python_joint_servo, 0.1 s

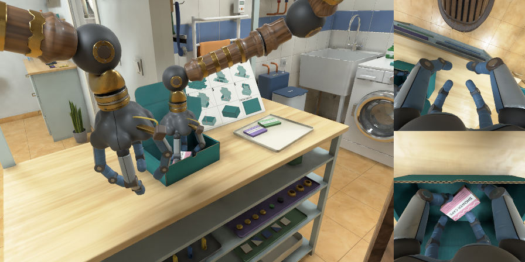R joints 29 54 -107 81 55 -71 13, 617 -54 892, 0 0 -100, 64 77 -1, 51, tips 0 -35 178, 72 1 188, 0 36 178, -66 2 186. L joints 58 79 -132 133 51 -61 60, 400 178 1036, 1 -14 -99, -89 45 -7, 55, tips 0 37 179, 37 0 179, 0 -38 179, -37 0 179. Torso joints 625. Base. Camera -68 329 1377, 75 -49 -44, -57 -82 -4
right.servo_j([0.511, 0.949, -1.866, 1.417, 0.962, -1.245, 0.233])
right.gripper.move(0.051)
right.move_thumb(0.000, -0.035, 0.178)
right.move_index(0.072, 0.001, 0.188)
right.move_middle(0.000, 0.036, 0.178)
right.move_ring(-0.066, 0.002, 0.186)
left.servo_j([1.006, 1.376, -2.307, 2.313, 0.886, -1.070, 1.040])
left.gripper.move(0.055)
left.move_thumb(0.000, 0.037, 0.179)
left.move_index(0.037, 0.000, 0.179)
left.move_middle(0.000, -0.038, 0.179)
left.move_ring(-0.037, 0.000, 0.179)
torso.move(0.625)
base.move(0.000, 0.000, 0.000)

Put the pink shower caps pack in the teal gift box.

right.gripper.move(0.065)
right.move_thumb(0.000, -0.045, 0.176)
right.move_index(0.078, 0.000, 0.186)
right.move_middle(0.000, 0.041, 0.177)
right.move_ring(-0.071, 0.000, 0.184)
left.move_index(0.038, -0.001, 0.180)
